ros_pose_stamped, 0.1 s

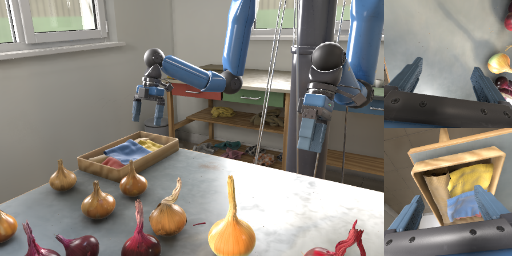R 438 -410 107, 29 1 -96, -5 100 -1, 94. L 476 195 142, 38 0 -93, 93 0 38, 90. Base. Camera 1262 435 452, -75 -58 -31, -60 80 -3
right_pose: {position: {x: 0.4382, y: -0.4098, z: 0.1067}, orientation: {x: -0.026, y: 0.989, z: 0.000, w: 0.149}}
right_gripper: {position: 0.0937}
left_pose: {position: {x: 0.4755, y: 0.1950, z: 0.1425}, orientation: {x: 0.693, y: 0.695, z: 0.135, w: 0.137}}
left_gripper: {position: 0.0902}
base: {forward: 0.0000, left: 0.0000, turn_left: 0.000}

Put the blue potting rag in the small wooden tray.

right_pose: {position: {x: 0.4383, y: -0.4098, z: 0.1104}, orientation: {x: -0.026, y: 0.989, z: 0.000, w: 0.149}}
left_pose: {position: {x: 0.4747, y: 0.1949, z: 0.1462}, orientation: {x: 0.693, y: 0.695, z: 0.135, w: 0.137}}
base: {forward: 0.0000, left: 0.0002, turn_left: 0.000}
